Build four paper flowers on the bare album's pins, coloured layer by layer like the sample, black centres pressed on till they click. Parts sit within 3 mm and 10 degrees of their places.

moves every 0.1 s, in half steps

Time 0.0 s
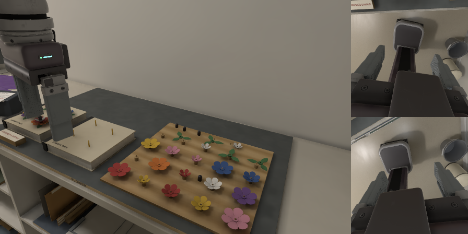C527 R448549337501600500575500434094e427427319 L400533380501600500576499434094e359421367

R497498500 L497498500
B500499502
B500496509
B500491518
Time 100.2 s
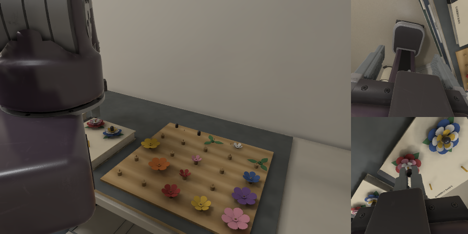C527 R430595440500600500537500407011e441483398 L380551373501600500592499539094e375439331

R492500503
R499498498500500500500
hold
hold
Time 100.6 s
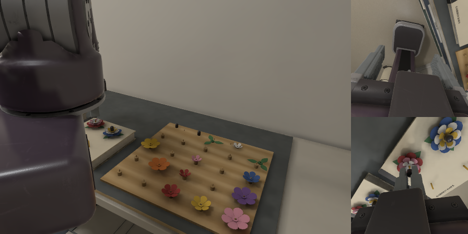C527 R430595440500600500537500407011e440483398 L380551373501600500592499539094e375439331

R499504498
R499508498
R499510498
R500508497
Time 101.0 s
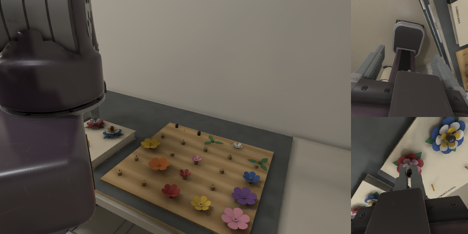C527 R430597440500600500537500407011e440485398 L380551373501600500592499539094e375439331

R500508497
R500508497
R499508498
R499510498
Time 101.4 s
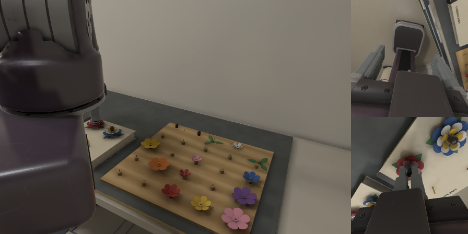C527 R430599440500600500537500407011e440486399 L380551373501600500592499539094e375439331

hold
hold
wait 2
R500506497
R500514497
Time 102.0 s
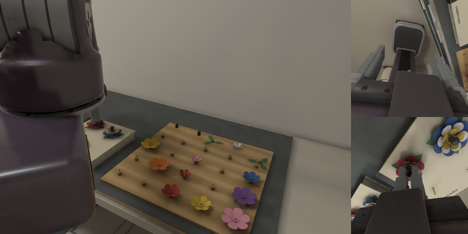C527 R430600440500600500537500407011e440487399 L380551373501600500592499539094e375439331

R500518497
R500522497
hold
hold
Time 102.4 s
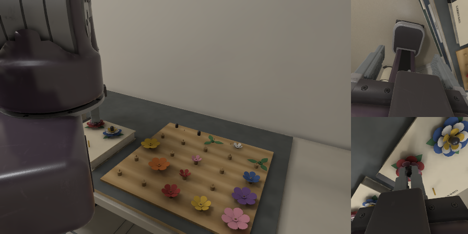C527 R430600440500600501537501407011e440488399 L380551372501600501592499539094e375439331

R500514497
R500508497
R500504497
R499500498
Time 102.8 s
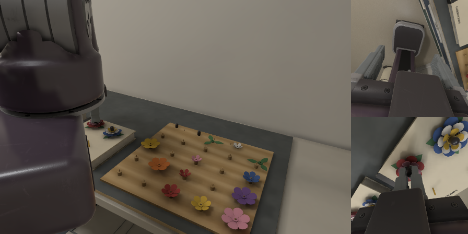C527 R430600440500600500537500407011e440487399 L380552373501600500592499539094e375439331

hold
hold
R499498498
R499496498
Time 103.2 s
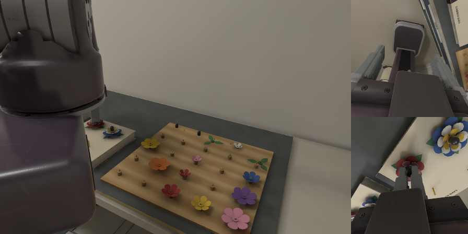C527 R430600440500600500537500407011e440487399 L380551373501600500592499539094e375439331

hold
R499494498
hold
hold
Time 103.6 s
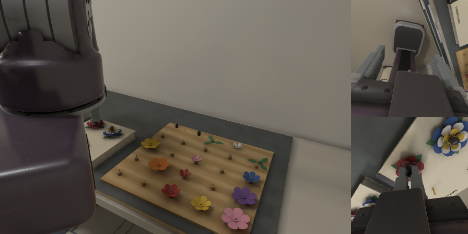C527 R430600440500600500537500407011e440487399 L380551373501600500592499539094e375439331

R499494498500500500510
R499494498500500500509
hold
hold
R500500497
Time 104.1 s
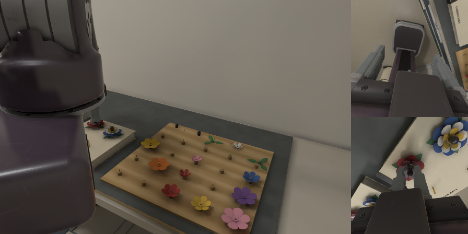C527 R430599440500600500537500407020e440487399 L380551373501600500592499539094e375439331

hold
hold
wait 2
R502482496
R511466494500500500540
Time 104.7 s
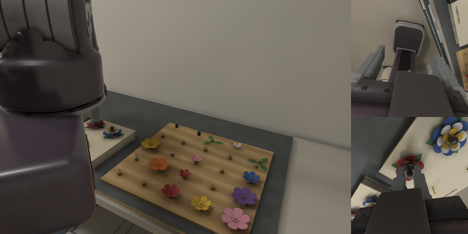C527 R430598440500600500537500407020e440486399 L380551373501600500592499539094e375439331

R534462489500500500540
R560470479500502500540
R585484472500504500540
R597494468500504500540
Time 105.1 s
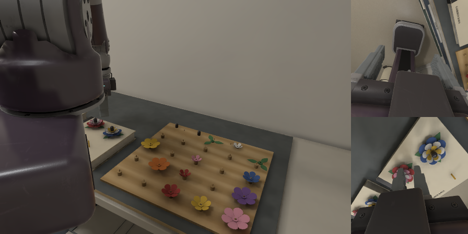C527 R441593437500600500536500407028e448478397 L380551373501600500592499539094e375439331

R601498467500504500536
R601498467499504498500
R603498466499506498500
R603498466
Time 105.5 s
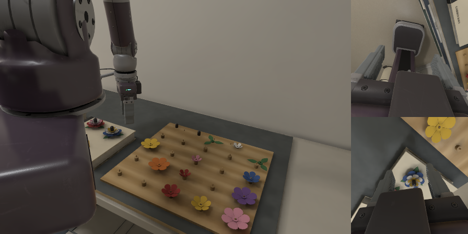C527 R463593430499600500533500405064e462475395 L380551373501600500592499539094e375439331

R600498466502504499500
R601498464500506497500
R603498466499506498500
R604498468499506498500
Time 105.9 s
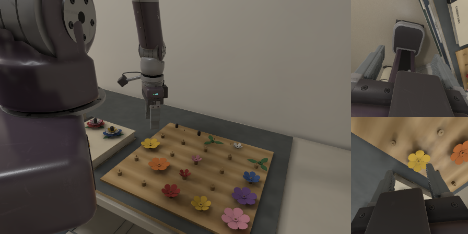C527 R485593424499600500529500404064e476474391 L380551373501600500592499539094e375439331

R602498469
R601498467500504497500
R601498467502506499500
R603498466500506500500
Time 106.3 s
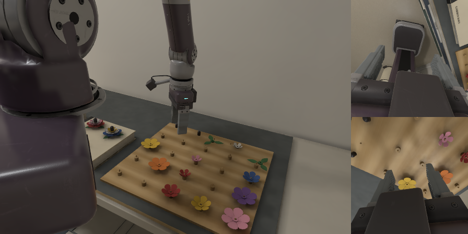C527 R506593417499600501526501403064e490475386 L380551373501600500592499539094e375439331

R604498467499504498500
R604498468499504498500
R601500467499504498500
R601502467500506497500
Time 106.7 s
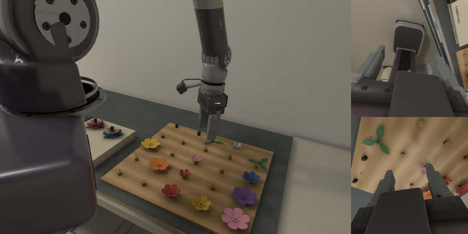C527 R528593411499600500523500403064e503478380 L380551373501600500592499539094e375439331

R602508469500506497500
R602516469
R601524467500504500500
R598528470502506499500
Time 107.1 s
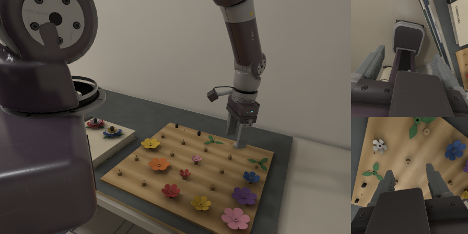C527 R549596404499600500519500402064e514487374 L380551373501600500592499539094e375439331

R588528473500506497500
R577524476
R558518480500504497500
R540512487
